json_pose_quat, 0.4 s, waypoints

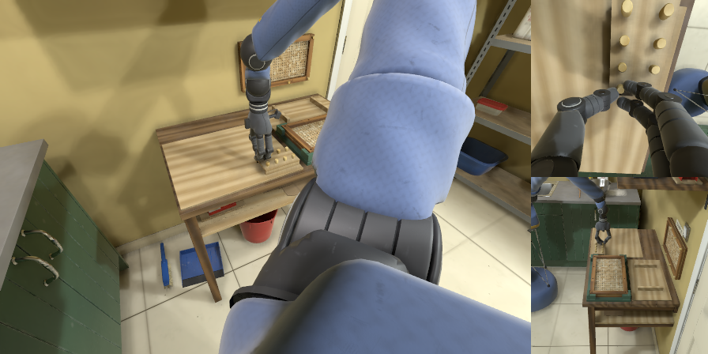R 434 -705 56, 0 0 -100, -81 59 0, 1, tips 0 -13 176, 15 15 179, -15 6 176. Base. Head -63 42. Camera 91 -83 583, 34 -66 -67, -89 -45 0
{"arm": {"position": [0.434, -0.705, 0.056], "rotation": [0.001, -0.452, 0.892, 0.000], "gripper": 0.001, "thumb": [0.000, -0.013, 0.176], "index": [0.015, 0.015, 0.179], "middle": [-0.015, 0.006, 0.176]}, "base": [0.000, 0.000, 0.000], "head": [-1.098, 0.729]}

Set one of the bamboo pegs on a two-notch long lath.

{"arm": {"position": [0.434, -0.706, 0.083], "gripper": 0.000, "thumb": [0.000, -0.008, 0.174], "index": [0.015, 0.005, 0.175], "middle": [-0.015, 0.005, 0.176]}, "head": [-1.089, 0.729]}
